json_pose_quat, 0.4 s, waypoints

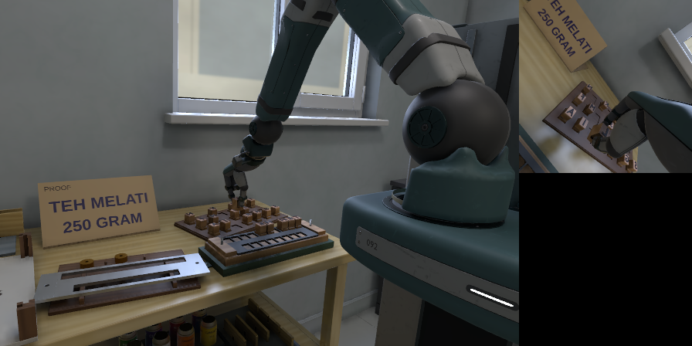R 30 -550 104, -14 -3 -99, 11 -99 1, 8, tips 15 30 124, 15 62 125, 7 44 64. Base. Camera 496 212 365, -56 -80 -20, -82 57 5
{"arm": {"position": [0.030, -0.550, 0.104], "rotation": [0.010, 0.996, 0.055, -0.069], "gripper": 0.008, "thumb": [0.015, 0.030, 0.124], "index": [0.015, 0.062, 0.125], "middle": [0.007, 0.044, 0.064]}, "base": [0.000, 0.000, 0.000]}

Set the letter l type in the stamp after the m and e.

{"arm": {"position": [0.001, -0.465, 0.104], "rotation": [0.006, 0.998, 0.006, -0.060], "gripper": 0.000, "thumb": [0.016, 0.040, 0.121], "index": [0.016, 0.052, 0.123], "middle": [0.007, 0.045, 0.064]}, "base": [0.001, 0.000, 0.000]}
